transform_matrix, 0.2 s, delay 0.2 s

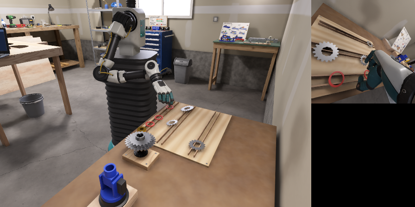R 355 -409 848, 11 -13 -99, 72 -67 17, 30, tips 16 16 107, 16 78 107, 6 44 75, -10 40 66, -21 39 60. Base. Camera 559 -1279 1300, -26 86 -44, 96 29 0
matrix: 0.683 0.722 0.114 0.355 0.731 -0.671 -0.128 -0.409 -0.016 0.171 -0.985 0.848; gripper: 0.030; thumb: 0.016 0.016 0.107; index: 0.016 0.078 0.107; middle: 0.006 0.044 0.075; ring: -0.010 0.040 0.066; little: -0.021 0.039 0.060
base: 0.000 0.000 0.000

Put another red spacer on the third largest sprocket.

matrix: 0.551 0.834 0.012 0.357 0.834 -0.551 -0.009 -0.350 -0.001 0.015 -1.000 0.825; thumb: 0.016 0.015 0.107
